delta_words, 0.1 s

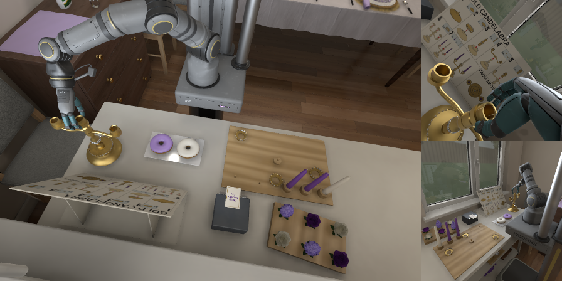R -406 594 424, -1 100 1, 0 1 -100, 39, tips 13 14 105, 18 65 106, 3 65 105. Base. Camera 1597, 4 86 52, 100 -5 0

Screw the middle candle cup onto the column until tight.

R down 2 away 1 ccw 26 tipright 1 open 1t500500500i500500500m500501500 B500500500
